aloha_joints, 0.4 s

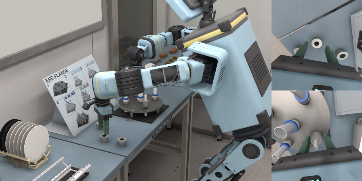R joints 112 20 -96 92 -96 81 166, 505 -57 81, 0 1 -100, 100 -6 0, 43. L joints 127 65 -119 110 -93 69 -84, 453 365 63, 0 0 -100, 78 -62 0, 59. Torso joints 400. Base. Camera -410 1769 908, 41 -83 -37, -90 -45 -1
[2.209, 1.142, -2.083, 1.917, -1.628, 1.205, -1.471, 0.53, 1.947, 0.356, -1.683, 1.610, -1.669, 1.417, 2.894, 0.39, 0.400, 0.000, 0.000, 0.000]

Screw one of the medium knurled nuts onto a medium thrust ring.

[2.205, 1.140, -2.084, 1.915, -1.629, 1.202, -1.472, 0.53, 1.956, 0.353, -1.700, 1.606, -1.655, 1.405, 2.502, 0.39, 0.401, 0.000, 0.000, 0.000]
